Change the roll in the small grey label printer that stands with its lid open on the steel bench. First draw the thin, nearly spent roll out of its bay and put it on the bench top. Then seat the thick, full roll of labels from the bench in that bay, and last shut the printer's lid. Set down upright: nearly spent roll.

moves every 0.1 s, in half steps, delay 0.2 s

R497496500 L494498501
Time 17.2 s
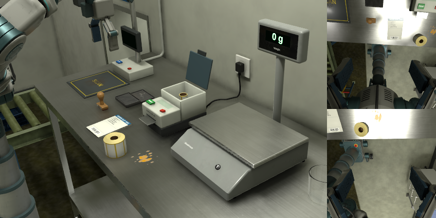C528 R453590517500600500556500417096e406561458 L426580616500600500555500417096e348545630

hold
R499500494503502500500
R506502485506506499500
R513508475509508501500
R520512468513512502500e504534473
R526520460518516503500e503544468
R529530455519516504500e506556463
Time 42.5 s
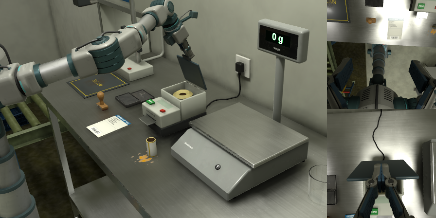C528 R516633602540588525553500415000e450598523 L426580616499600500555501417096e348545630

R452548471483500527500
R457554477486500524500
R465554480489500516500
R473544486494500508500
R481536489498500503500
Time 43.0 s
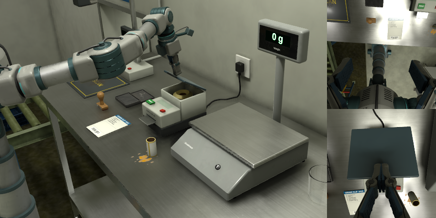C528 R502647594517598511553500415000e451602520 L426580616499600500555501417096e348545630

R487528494
R491522496
R491518499
R494516498
R494514498
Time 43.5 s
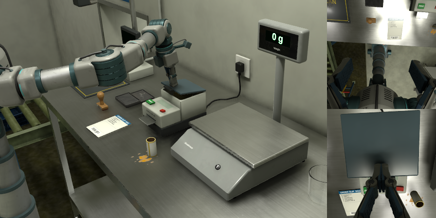C528 R499656592515598509553500415000e452606517 L426580616499600500555501417096e348545630

R496512499
hold
hold
hold
R494496501
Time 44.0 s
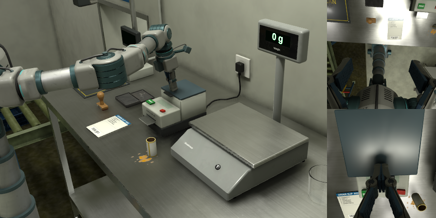C528 R499660591515598509553500415000e452608516 L426580616499600500555501417096e348545630

R494494501500500500510e498492506
R497480500e499488509
R497464498500500500532
R489442495
R481428489500500500540
R467424482500500500531
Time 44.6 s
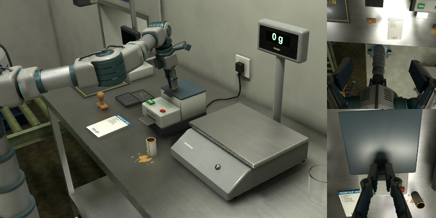C528 R499656591515598509553500415018e452606516 L426580616499600500555501417096e348545630

R453426472500500500540
R449436469498500499527
R450446470497500500520
R462462478
R473474486
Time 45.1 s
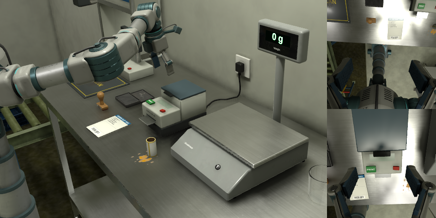C528 R491640587515598510553500415084e451598508 L426580616499600500555501417096e348545630

R486486492
hold
hold
R496498502
hold
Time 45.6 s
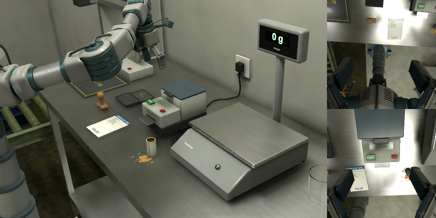C528 R484632582515598509553500415095e450596504 L426580616499600500555501417096e348545630

hold
hold
R499496502
hold
hold
hold
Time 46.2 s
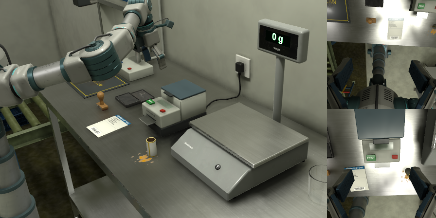C528 R484632582515599509553500415095e450596505 L426580616499600500555501417096e348545630

hold
hold
hold
hold
hold
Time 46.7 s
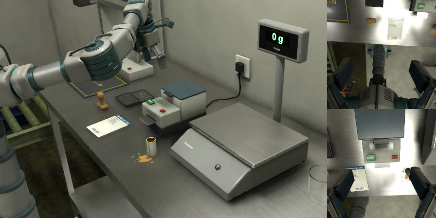C528 R484633582515599509553500415095e450596505 L426580616499600500555501417096e348545630

hold
hold
hold
hold
hold
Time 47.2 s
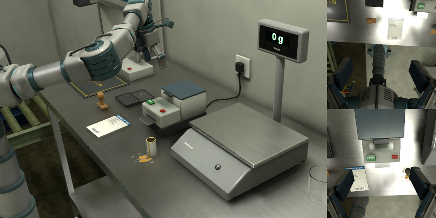C528 R484633582515599509553500415095e450596505 L426580616499600500555501417096e348545630

done
